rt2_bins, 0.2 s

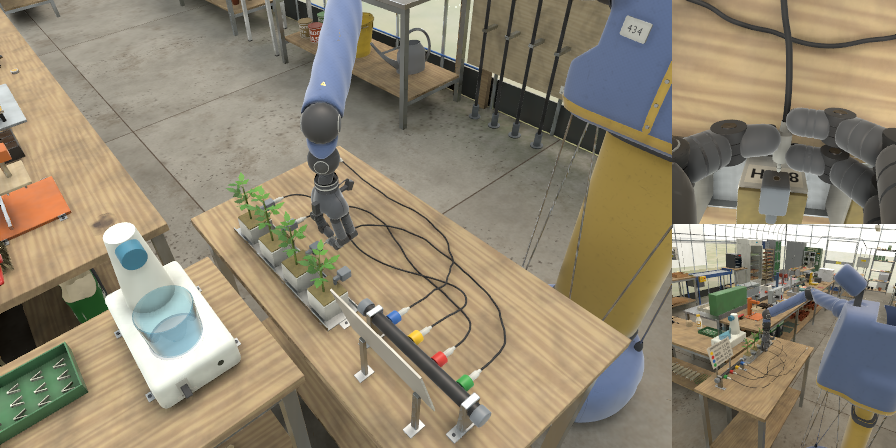R 793 -360 932, -1 0 -100, -10 100 0, 3, tips 0 -14 158, 15 11 159, -15 12 160. Base. Camera 1276 453 1849, -38 -63 -67, -81 58 -8

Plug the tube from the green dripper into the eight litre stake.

0 132 128 128 128 129 128 254 128 128 128 128 128 128 128 128 128 128 128 128
